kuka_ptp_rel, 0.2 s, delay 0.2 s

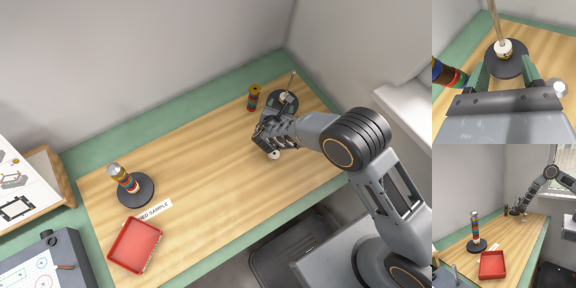R joints -8 54 100 -104 57 -28, 609 -77 881, 53 -75 -39, -82 -58 1, 62. Torso joints 524. Base. Camera 264 374 1717, 37 -20 -91, -50 -86 -1

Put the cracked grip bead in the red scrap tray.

PTP_REL {A1 0.89, A2 0.19, A3 -0.43, A4 -1.19, A5 -0.68, A6 -0.11}
